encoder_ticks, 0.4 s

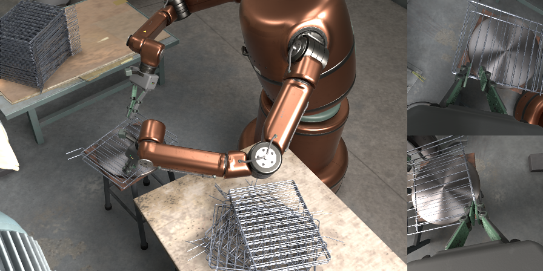R joints 69 45 -48 97 -129 65 21, 736 -29 500, 43 32 -84, 60 -80 0, 3. L joints 56 55 -24 79 -106 73 -34, 778 254 506, 27 -34 -90, -80 -60 -1, 26. Torso joints 70. Camera 841 1375 1785, -20 -68 -71, -97 25 3
2829,2563,1507,3150,578,2792,2290,3,2685,2672,1776,2947,837,2881,1656,26,70

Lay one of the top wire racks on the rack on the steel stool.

2814,2552,1497,3134,561,2771,2286,18,2667,2658,1771,2929,837,2853,1635,37,70
